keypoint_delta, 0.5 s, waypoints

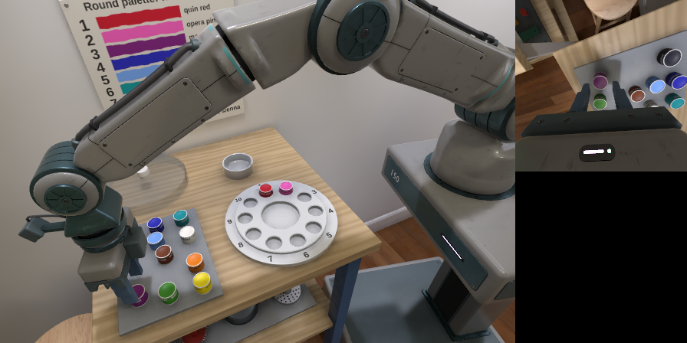R -232 439 271, -1 100 0, -15 0 99, 40. Base. Camera 1317, -4 63 78, 100 6 0

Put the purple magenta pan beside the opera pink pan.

R499525498499500502499499502 B499500500
